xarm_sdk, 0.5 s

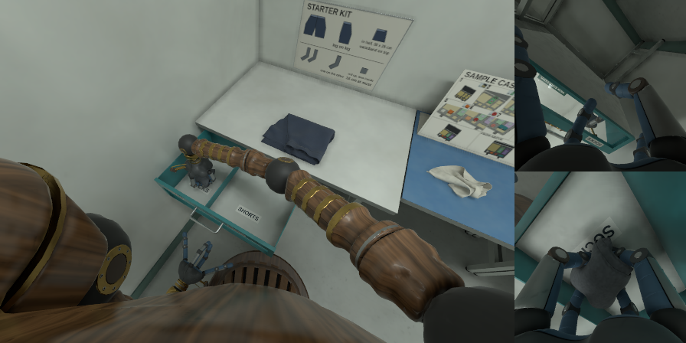R 533 377 653, 1 4 -100, 96 -27 0, 40, tips 0 -30 178, 30 0 178, 0 30 178, -29 0 179. L 234 286 515, 94 -34 -5, -5 2 -100, 30, tips 0 25 179, 146 0 158, 0 -24 179, -144 0 159. Base. Head 10 58. Camera 100 15 1515, 52 9 -85, 18 -98 0
right.set_servo_cartesian([533.4, 377.5, 652.8, -179.8, -2.1, 74.5])
right.set_gripper_position(176)
right.move_thumb(0.0, -29.8, 178.3)
right.move_index(29.9, 0.5, 178.2)
right.move_middle(0.1, 30.1, 178.5)
right.move_ring(-29.2, 0.1, 178.5)
left.set_servo_cartesian([233.5, 285.7, 515.1, -92.8, -0.1, -109.7])
left.set_gripper_position(129)
left.move_thumb(0.0, 25.0, 178.6)
left.move_index(146.1, 0.0, 157.6)
left.move_middle(-0.5, -24.2, 179.1)
left.move_ring(-144.1, 0.0, 159.4)
base.move(0.0, 0.0, 0.0)
head.move(10.1, 58.1)

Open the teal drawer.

right.set_servo_cartesian([533.1, 378.2, 646.7, -179.8, -2.1, 74.5])
right.set_gripper_position(175)
right.move_thumb(0.0, -29.5, 178.1)
right.move_index(29.8, 0.3, 178.2)
right.move_middle(0.2, 30.2, 178.5)
left.set_servo_cartesian([233.5, 285.7, 515.1, -92.8, 0.0, -109.7])
left.set_gripper_position(131)
left.move_thumb(0.0, 25.8, 179.0)
left.move_index(146.0, 0.0, 157.7)
left.move_middle(-0.5, -24.6, 179.3)
left.move_ring(-146.8, 0.0, 156.7)
base.move(-0.1, 0.1, 0.0)
head.move(9.9, 58.1)
